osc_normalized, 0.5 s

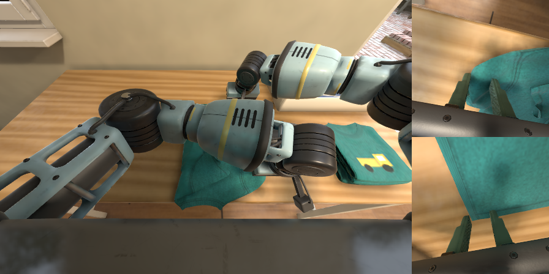R 668 -133 831, 35 1 -94, 0 100 1, 32. L 359 -172 834, 19 -1 -98, 1 100 -1, 33. Base. Head 0 55. Camera 206 0 1239, 57 0 -82, 0 -100 0

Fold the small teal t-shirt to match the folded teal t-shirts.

[0.001, 0.002, -0.012, 0.000, 0.000, 0.000, 0.41, 0.000, -0.002, -0.021, 0.003, 0.000, 0.003, 0.40, 0.000, 0.000, 0.000, 0.000, 0.000]
